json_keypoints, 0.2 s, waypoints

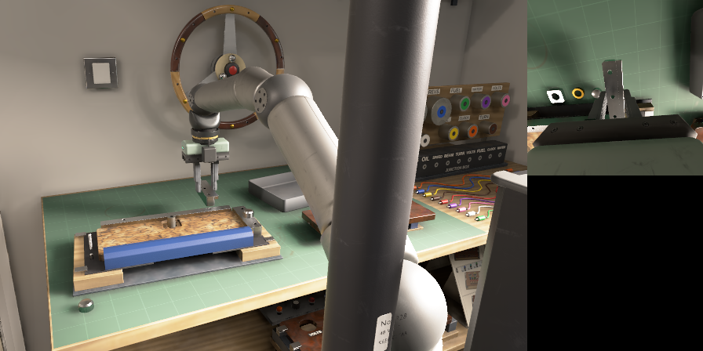R 730 -10 935, 0 0 -100, -9 -100 0, 30. Base. Camera -284 346 1333, 84 -43 -32, -45 -89 2
{"arm": {"points": [729.9, -10.6, 1054.5, 732.2, 14.7, 934.6, 727.7, -35.3, 934.5]}, "base": [0.0, 0.0, 0.000]}

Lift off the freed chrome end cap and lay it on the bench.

{"arm": {"points": [741.6, -38.2, 1024.5, 743.0, -28.0, 904.5, 741.2, -48.1, 904.5]}, "base": [0.0, 0.1, 0.000]}
